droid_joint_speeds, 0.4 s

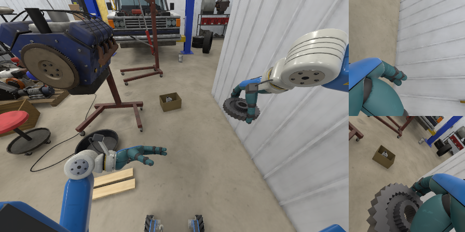R joints 94 97 -69 136 -98 76 -116, 467 -240 1096, 2 -5 -100, 100 0 2, 96, tips 15 -15 121, 22 113 119, 4 112 122. L joints -10 10 5 142 79 -87 83, 343 56 985, -23 -97 12, -72 25 64, 96, tips 15 12 123, 21 -106 124, 4 -106 125. Torso joints 560. Base. Head 0 42. Camera 140 -2 1357, 74 0 -67, 0 -100 0

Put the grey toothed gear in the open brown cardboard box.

[-0.01, -0.01, -0.01, -0.02, -0.01, 0.00, -0.01, 0.00, 0.002, 0.000, 0.000, 0.000, 0.000, 0.000, 0.000, 0.000, 0.000, 0.01, 0.00, 0.00, -0.02, 0.00, 0.00, 0.00, 0.00, 0.000, 0.000, 0.000, 0.000, 0.000, 0.000, 0.000, 0.000, 0.000, 0.000, 0.334, -0.047, 0.026, 0.00, 0.00]
